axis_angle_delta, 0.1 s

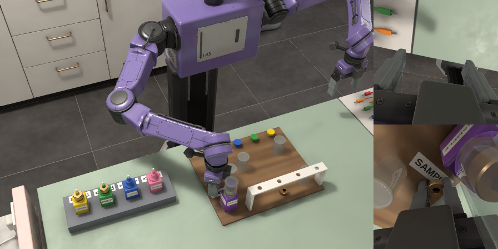R 568 -244 882, 0 1 -100, 77 -64 -1, 26. L 432 339 981, 0 0 -100, 0 -100 0, 94. Base. Camera 1214 -629 1971, -62 28 -73, 41 91 0

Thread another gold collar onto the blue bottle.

right position: 0.0 0.0 1.4; gripper: 0.0
base: 0.0 0.0 0.0
